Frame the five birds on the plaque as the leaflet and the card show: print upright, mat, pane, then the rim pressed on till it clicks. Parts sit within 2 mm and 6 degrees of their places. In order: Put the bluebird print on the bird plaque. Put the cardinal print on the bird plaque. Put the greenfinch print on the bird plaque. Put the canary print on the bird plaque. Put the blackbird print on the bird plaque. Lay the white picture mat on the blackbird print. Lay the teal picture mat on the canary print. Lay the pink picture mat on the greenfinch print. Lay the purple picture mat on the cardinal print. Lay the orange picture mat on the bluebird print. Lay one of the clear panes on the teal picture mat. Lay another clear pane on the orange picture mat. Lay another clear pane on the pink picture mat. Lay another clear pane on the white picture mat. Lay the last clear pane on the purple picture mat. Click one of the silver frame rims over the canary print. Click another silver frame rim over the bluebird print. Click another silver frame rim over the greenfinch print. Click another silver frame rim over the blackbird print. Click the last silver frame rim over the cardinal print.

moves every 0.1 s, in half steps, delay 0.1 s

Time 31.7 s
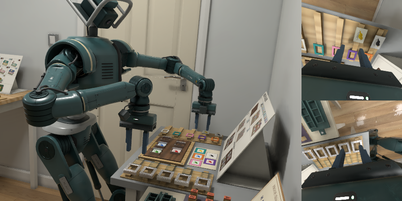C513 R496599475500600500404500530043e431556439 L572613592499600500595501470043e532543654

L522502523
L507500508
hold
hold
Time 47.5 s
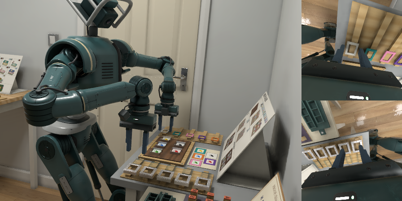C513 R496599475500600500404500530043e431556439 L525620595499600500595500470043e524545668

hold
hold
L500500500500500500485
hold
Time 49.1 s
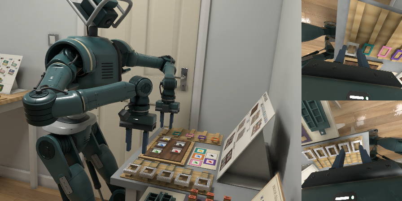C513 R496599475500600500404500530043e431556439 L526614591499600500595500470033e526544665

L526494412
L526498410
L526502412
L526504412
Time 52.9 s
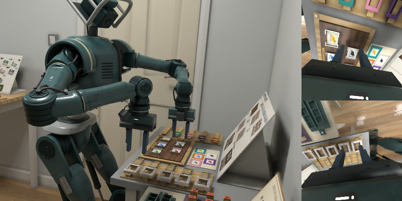C513 R496599475500600500404500530043e431556439 L540613559499600500596501471043e538546630

L500500596e480486592
L500504594
L500506590
L501506572
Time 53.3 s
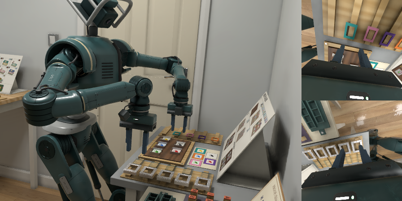C513 R496599475500600500404500530043e431556439 L540613579499600500596500471043e534543650

L501506550
L500504526
hold
hold
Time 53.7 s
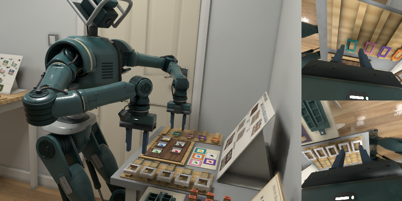C513 R496599475500600500404500530043e431556439 L540614588499600500596501471043e529543661

L500500500
hold
L500508500500502500500
L500516500
L500522500
L500520500
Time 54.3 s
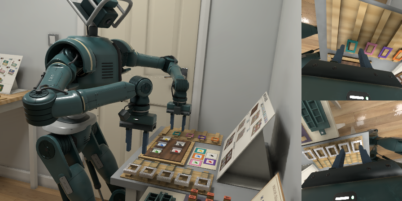C513 R496599475500600500404500530043e431556439 L539616588499600500595501470043e529544661

L500516500
L500514500
hold
L500504500
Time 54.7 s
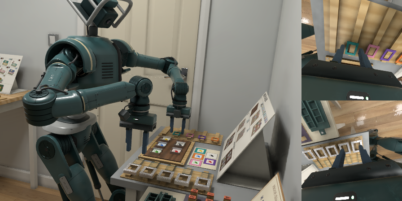C513 R496599475500600500404500530043e431556439 L540619588499600500595501470043e529545660

hold
L500502500500500500485
L500500500
hold
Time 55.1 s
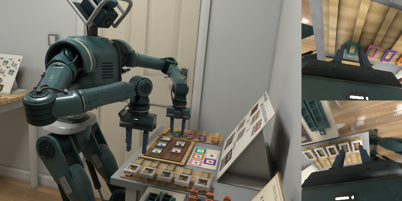C513 R496599475500600500404500530043e431556439 L540620588499600500595501470037e529546660

hold
hold
L500500500500500500494
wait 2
L500484500
L498470498
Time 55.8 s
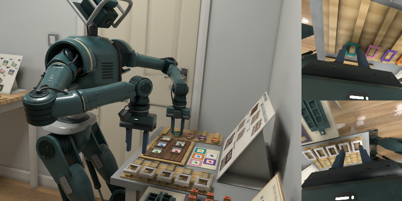C513 R496599475500600500404500530043e431556439 L539620588499600500595501470033e529546660

L491468485
L482478469
L470486446e523496456
L459492430e528502438
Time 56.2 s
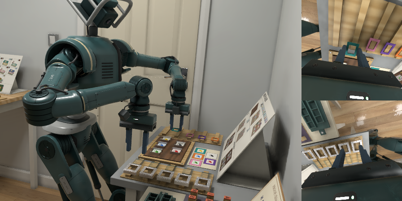C513 R496599475500600500404500530043e431556439 L537614584499600500595501470033e530544658

L453500421e529506424
L453508423e523514422
L464512438
L475510458498500500500
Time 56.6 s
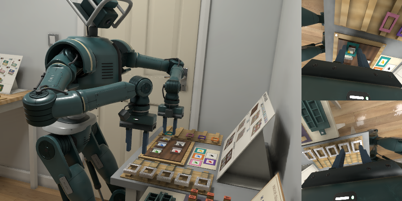C513 R496599475500600500404500530043e431556439 L527614568499600501595501470033e536545643

L489506479
hold
hold
hold
hold
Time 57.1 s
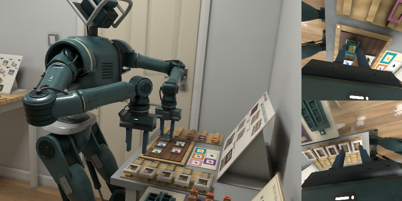C513 R496599475500600500404500530043e431556439 L525615564499600500595501470033e537547637

L498502500
L498506500
L498510500
L500512500
L500512500
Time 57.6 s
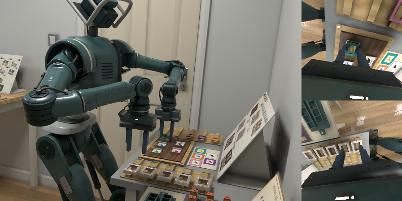C513 R496599475500600500404500530043e431556439 L525617564499600500595501470033e537548637

L500510500
L500508500
L500506500
L500504500
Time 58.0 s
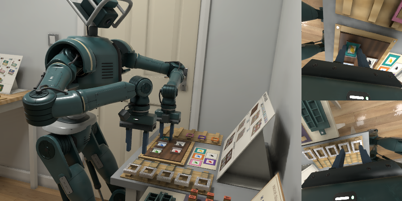C513 R496599475500600500404500530043e431556439 L525619564499600500595501470033e537549637

hold
hold
L500502500500498500510
hold
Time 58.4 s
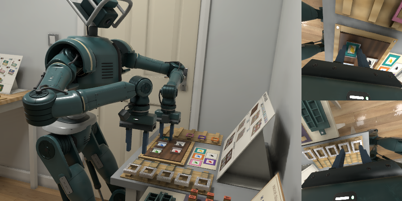C513 R496599475500600500404500530043e431556439 L525619564499600500595501470033e537549637

L500502500500500500500
hold
hold
hold
L500486500
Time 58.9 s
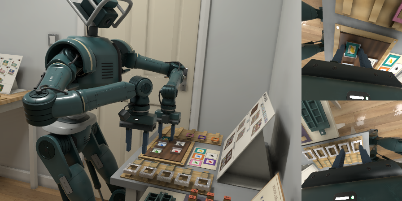C513 R496599475500600500404500530043e431556439 L525619564500600500596500471043e537549637

L502474502
L513472509
L527478520
L550484535
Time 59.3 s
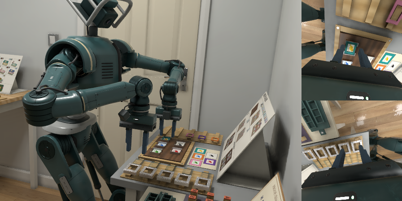C513 R496599475500600500404500530043e431556439 L526615565500600500595500470043e537547638

L567490544
L573496549
L572500551
L574502551502500500500
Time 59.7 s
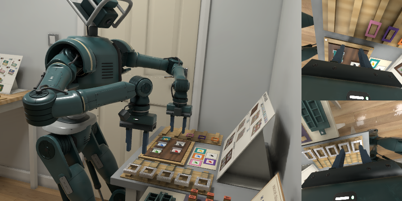C513 R496599475500600500404500530043e431556439 L540613574499600500596500471043e535544647

L569504550
L557506540
L538506528
L519504513
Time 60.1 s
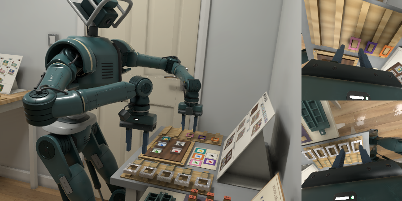C513 R496599475500600500404500530043e431556439 L554614584499600500596501471043e532543654

hold
L500500500
hold
L500500500
L500508500
L500516500
L500522500
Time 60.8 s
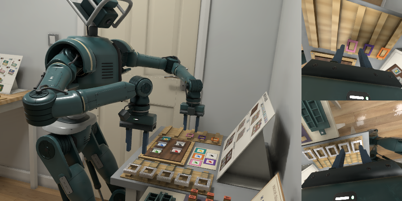C513 R496599475500600500404500530043e431556439 L555615585500600500596500471043e532544654

L500520500
L500516500
L500512500
L500508500
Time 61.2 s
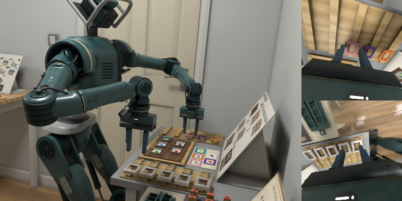C513 R496599475500600500404500530043e431556439 L555619585500600500596501471043e532546654

L500506500
hold
hold
L500498498500502500485
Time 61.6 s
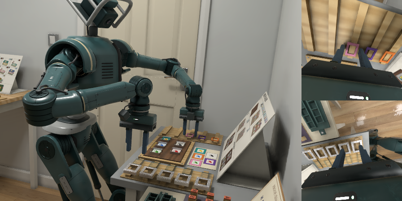C513 R496599475500600500404500530043e431556439 L555620585499600500596501471043e532546654

hold
hold
hold
hold
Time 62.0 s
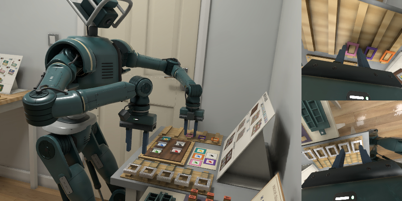C513 R496599475500600500404500530043e431556439 L555620585499600500595501470033e532546653

L500500500500498500494
hold
hold
L500486500
L498472498
